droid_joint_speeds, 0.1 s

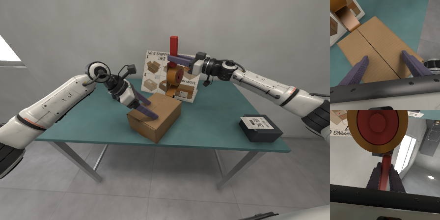R joints 75 53 -70 83 -22 16 101, 706 -181 1127, 73 69 5, -68 73 -4, 22. L joints 73 19 -61 78 -94 76 -28, 558 -45 943, 10 -61 -79, -99 -17 0, 99. Torso joints 307. Base. Camera 152 -19 1284, 74 -17 -65, -22 -97 0

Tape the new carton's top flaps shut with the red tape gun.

[0.09, 0.08, -0.08, 0.21, -0.08, -0.15, 0.02, 1.00, 0.00, -0.01, 0.00, 0.00, 0.00, 0.00, 0.00, 0.22, 0.000, 0.000, 0.000, 0.00]
